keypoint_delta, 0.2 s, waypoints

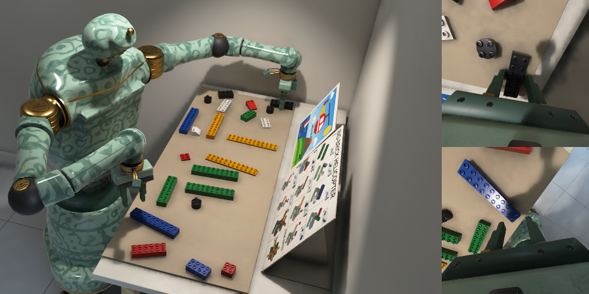R -187 1002 1046, 1 100 -1, -87 0 -50, 43. L 333 1056 1732, 0 100 0, 19 0 98, 43. Base. Camera 1084, 4 60 80, 100 -7 0

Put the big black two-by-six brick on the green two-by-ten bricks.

R500500500 L500501499499499501499499501 B500500500
